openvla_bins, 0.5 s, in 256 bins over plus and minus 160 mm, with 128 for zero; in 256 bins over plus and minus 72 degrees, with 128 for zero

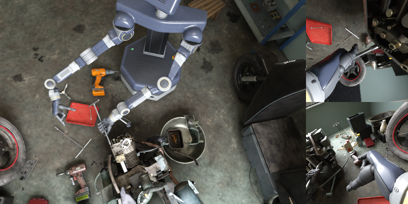R -549 99 1295, 66 58 48, -46 81 -35, 69, tips 15 -12 123, 15 101 125, 6 44 75, -10 40 66, -22 39 60. L -356 208 1280, -65 63 -44, 38 -23 -90, 0, tips 54 -100 78, 23 -47 56, 5 -45 53, -12 -42 47, -29 -42 44. Base. Camera 1641, 11 -37 -92

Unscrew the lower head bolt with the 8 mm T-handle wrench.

128 128 128 128 128 128 184 128 128 128 128 128 128 128 128 128 128 128 128 128 128 128 128 126 128 128 128 128 0 128 128 128 128 128 128 128 128 128 128 128 128 128 128 128 128 128 128
